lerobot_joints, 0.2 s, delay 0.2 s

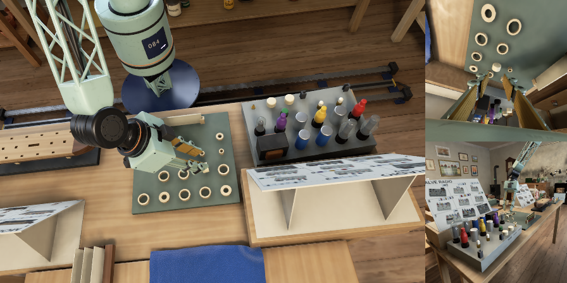R joints 33 44 97 39 52 50, 777 -291 108, 21 46 -86, -93 38 -2, 45. Torso joints 11. Base. Camera 1109 -458 880, -39 27 -88, 68 73 -8
{"j1.pos": 33.4, "j2.pos": 43.7, "j3.pos": 97.4, "j4.pos": 39.4, "j5.pos": 51.7, "j6.pos": 50.0, "grip.pos": 25, "t1.pos": 11.5, "forward.pos": 0.0, "left.pos": 0.0, "turn_left.pos": 0.0}

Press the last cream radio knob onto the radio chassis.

{"j1.pos": 34.2, "j2.pos": 44.6, "j3.pos": 99.6, "j4.pos": 44.0, "j5.pos": 48.9, "j6.pos": 50.3, "grip.pos": 25, "t1.pos": 11.5, "forward.pos": 0.0, "left.pos": 0.0, "turn_left.pos": 0.0}
